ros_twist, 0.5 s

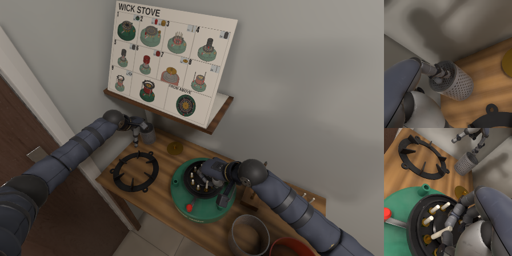R 449 16 163, 5 8 -100, 51 85 10, 0, tips 18 35 106, 19 54 108, 7 43 68, -10 41 61, -22 40 55. L 644 347 132, 0 0 -100, -100 4 0, 94, tips 15 8 124, 24 -102 126, 6 -102 126, -10 -40 66, -22 -39 60. Base. Camera 129 14 770, 68 12 -72, 18 -98 0

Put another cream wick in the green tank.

right_twist: {linear: {x: -0.002, y: 0.002, z: -0.067}, angular: {x: 0.00, y: 0.00, z: 0.00}}
right_gripper: {position: 0.000}
right_thumb: {thumb_x: 0.000, thumb_y: 0.000, thumb_z: 0.000}
right_index: {index_x: 0.000, index_y: 0.000, index_z: 0.000}
right_middle: {middle_x: 0.000, middle_y: 0.000, middle_z: 0.000}
right_ring: {ring_x: 0.000, ring_y: 0.000, ring_z: 0.000}
right_little: {little_x: 0.000, little_y: 0.000, little_z: 0.000}
left_twist: {linear: {x: 0.000, y: 0.000, z: 0.000}, angular: {x: 0.00, y: 0.00, z: 0.00}}
left_gripper: {position: 0.094}
left_thumb: {thumb_x: 0.000, thumb_y: 0.000, thumb_z: 0.000}
left_index: {index_x: 0.000, index_y: 0.000, index_z: 0.000}
left_middle: {middle_x: 0.000, middle_y: 0.000, middle_z: 0.000}
left_ring: {ring_x: 0.000, ring_y: 0.000, ring_z: 0.000}
left_little: {little_x: 0.000, little_y: 0.000, little_z: 0.000}
cmd_vel: {linear: {x: 0.000, y: 0.000}, angular: {z: 0.000}}
